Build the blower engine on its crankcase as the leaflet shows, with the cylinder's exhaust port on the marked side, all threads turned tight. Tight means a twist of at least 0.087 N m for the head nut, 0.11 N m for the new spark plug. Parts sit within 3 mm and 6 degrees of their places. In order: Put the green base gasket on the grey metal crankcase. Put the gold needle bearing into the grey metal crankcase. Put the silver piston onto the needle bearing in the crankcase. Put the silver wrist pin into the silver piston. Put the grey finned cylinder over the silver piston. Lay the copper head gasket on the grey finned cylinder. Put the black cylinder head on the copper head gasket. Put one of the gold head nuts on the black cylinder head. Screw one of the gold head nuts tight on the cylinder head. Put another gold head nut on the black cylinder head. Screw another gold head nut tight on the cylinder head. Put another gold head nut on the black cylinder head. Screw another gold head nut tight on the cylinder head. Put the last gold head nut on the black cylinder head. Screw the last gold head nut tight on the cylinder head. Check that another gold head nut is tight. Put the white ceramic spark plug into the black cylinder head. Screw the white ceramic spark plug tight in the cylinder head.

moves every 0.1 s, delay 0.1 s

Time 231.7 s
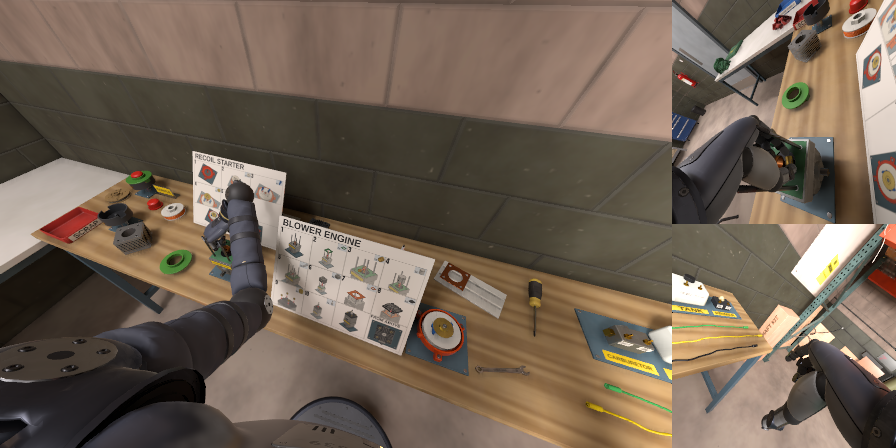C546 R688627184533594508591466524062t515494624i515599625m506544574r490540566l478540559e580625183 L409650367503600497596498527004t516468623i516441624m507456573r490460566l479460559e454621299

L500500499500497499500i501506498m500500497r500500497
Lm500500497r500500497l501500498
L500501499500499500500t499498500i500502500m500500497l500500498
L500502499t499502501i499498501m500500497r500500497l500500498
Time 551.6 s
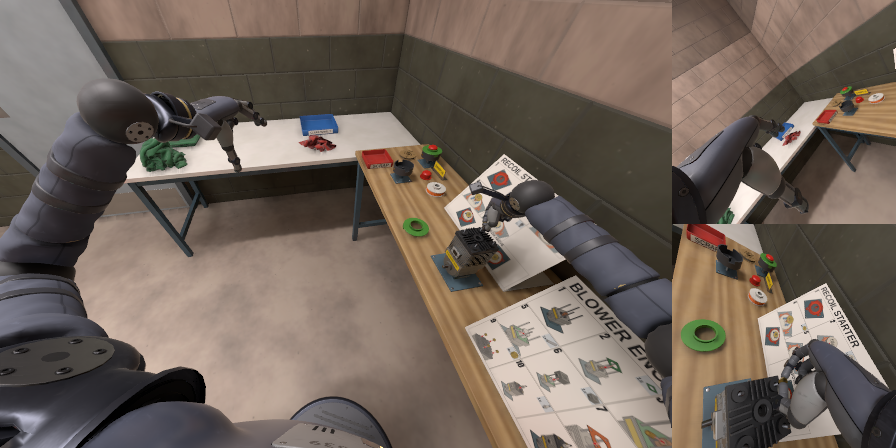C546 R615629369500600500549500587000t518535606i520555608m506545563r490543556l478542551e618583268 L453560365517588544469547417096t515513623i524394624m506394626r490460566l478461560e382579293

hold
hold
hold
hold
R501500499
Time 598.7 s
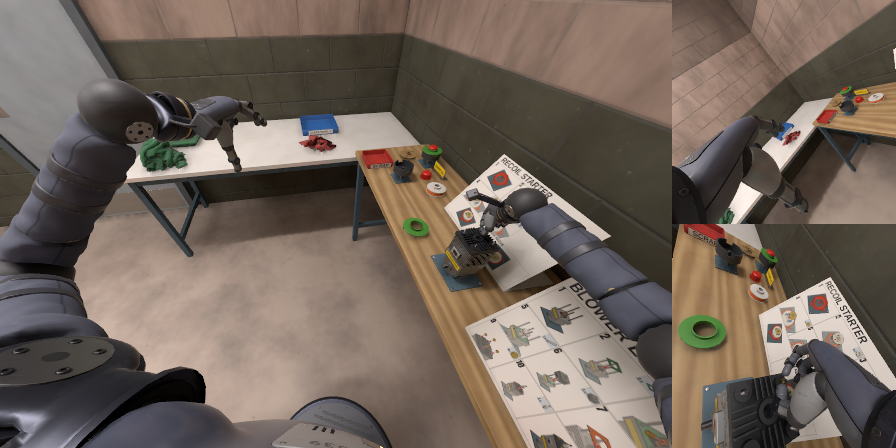C546 R615633369500600500549500587006t517532606i521560608m506545569r490542561l478541556e617585268 L453560365517588544469547417096t515513623i524394624m506394626r490460566l478461560e382579293

Rt494503500i504496500
Rt499505499i499494498
Rt504507499i496492498
Rt505508498i496492497
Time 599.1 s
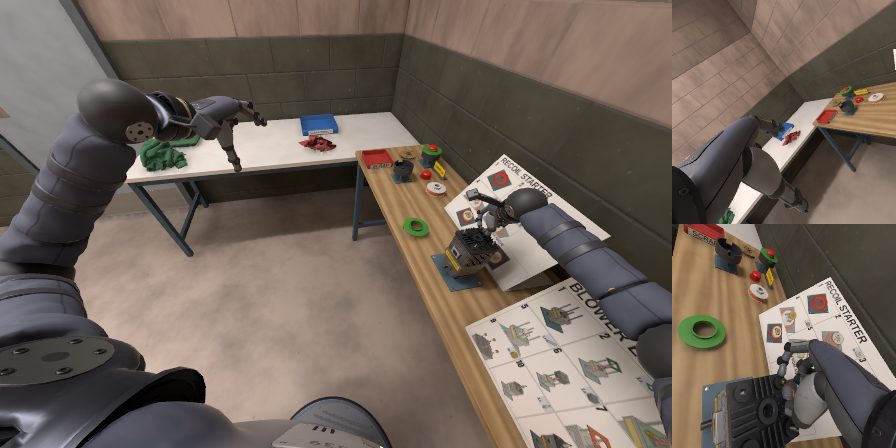C546 R615633369500600500549500587000t510536606i526555607m506545569r490542561l478541556e617585268 L453560365517588544469547417096t515513623i524394624m506394626r490460566l478461560e382579293

Rt505505499
Rt506505498i497496498
Ri496496497
Rt506505497
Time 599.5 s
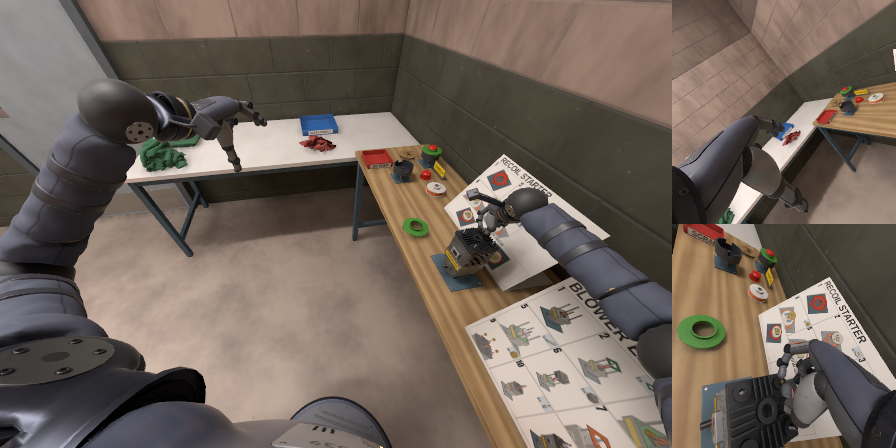C546 R616633370500600500549500587000t512536607i525553608m506545569r490542561l478541556e617585268 L453560365517588544469547417096t515513623i524394624m506394626r490460566l478461560e382579294

Rt506505497i496496497
Rt506505497
Rt506506497i497495497
hold
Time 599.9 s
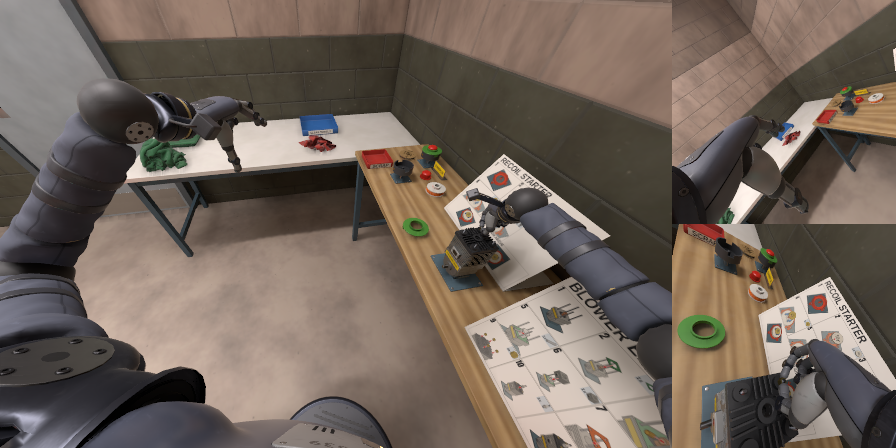C546 R616633369500600500549500587000t516534607i521555608m506545569r490542561l478541556e617585268 L453560365517588544469547417096t515513623i524394624m506394626r490460566l478461560e382579294

Rt504507497
Rt502500499i499502500
Rt502498499i499505500
Rt501498499
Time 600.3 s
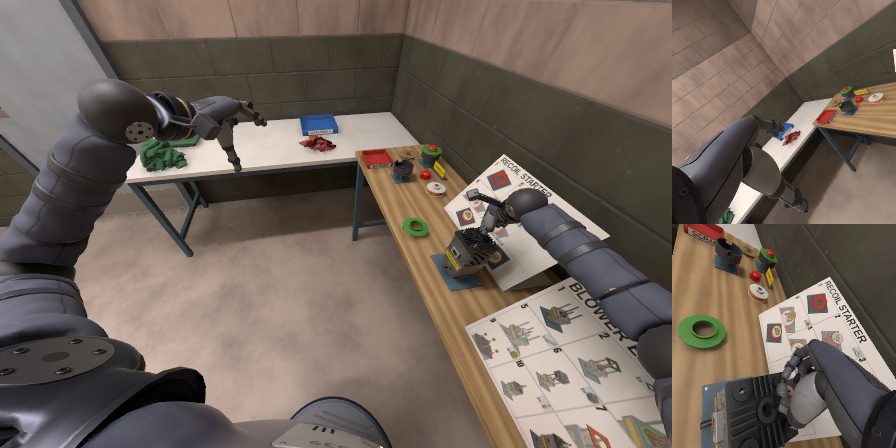C546 R616633369500600500549500587002t519534607i519556608m506545569r490542561l478541556e617585268 L453560365517588544469547417096t515513623i524394624m506394626r490460566l478461560e382579294

Rt497499499i503503499
Rt493500500i507500500
Rt490502500i509498500
Ri506497500
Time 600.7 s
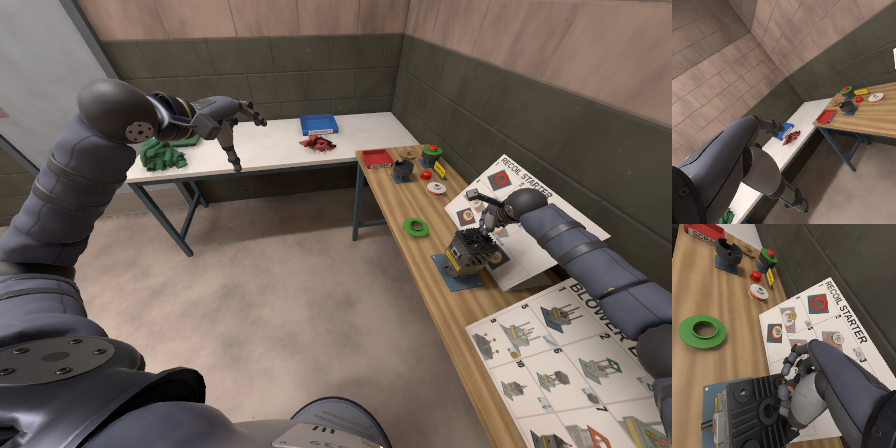C546 R615634369500600500549500587005t515532606i523559608m506545569r490542561l478541556e617585268 L453560365517588544469547417096t515513623i524394624m506394626r490460566l478461560e382579293

Rt497504499i502495499
Rt503506499i498493498
Rt505508498i495492497
Rt506506499i496494498
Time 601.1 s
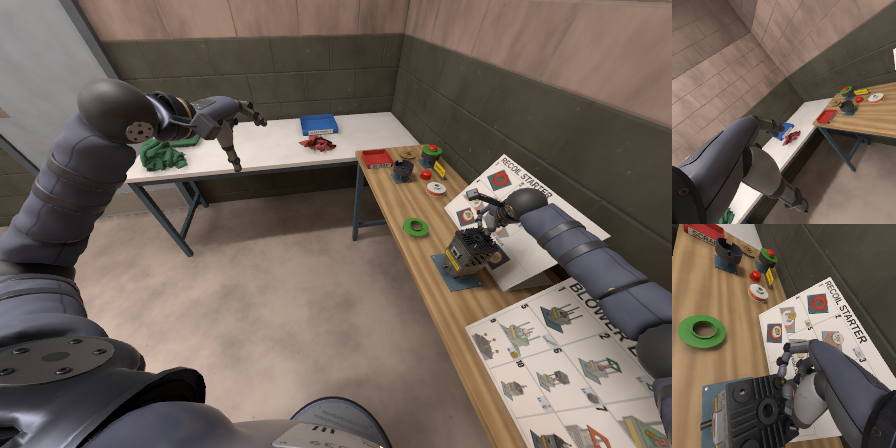C546 R616633369500600500549500587000t510536606i526553607m506545569r490542561l478541556e617585268 L453560365517588544469547417096t515513623i524394624m506394626r490460566l478461560e382579293

hold
Rt506505498
Ri497495497
Rt507505497i496496497
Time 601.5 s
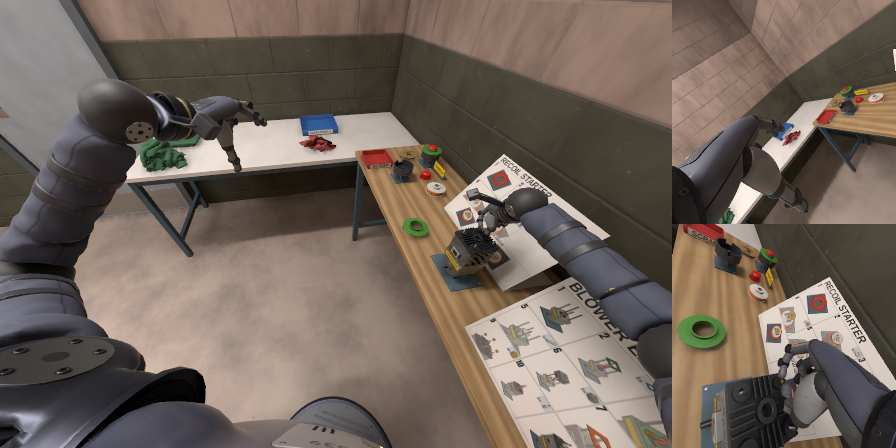C546 R616633370500600500549500587000t512536607i525554608m506545569r490542561l478541556e617585268 L453560365517588544469547417096t515513623i524394624m506394626r490460566l478461560e382579294

hold
Rt507505497i496495497
Rt506506497
Rt506506496
